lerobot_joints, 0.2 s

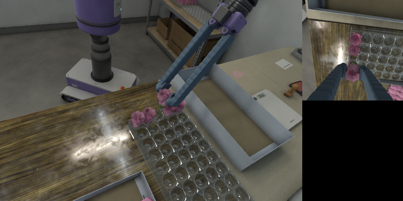R joints 36 57 70 -32 61 116, 601 -654 163, -33 -34 -88, 71 -70 0, 41. Torso joints 203. Camera 594 -1106 597, -7 67 -74, 95 27 16
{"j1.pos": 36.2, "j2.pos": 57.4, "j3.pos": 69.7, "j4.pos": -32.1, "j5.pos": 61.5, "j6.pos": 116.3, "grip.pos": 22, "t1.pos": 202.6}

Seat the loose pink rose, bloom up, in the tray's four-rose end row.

{"j1.pos": 36.2, "j2.pos": 58.7, "j3.pos": 70.5, "j4.pos": -32.6, "j5.pos": 59.6, "j6.pos": 117.5, "grip.pos": 20, "t1.pos": 202.5}
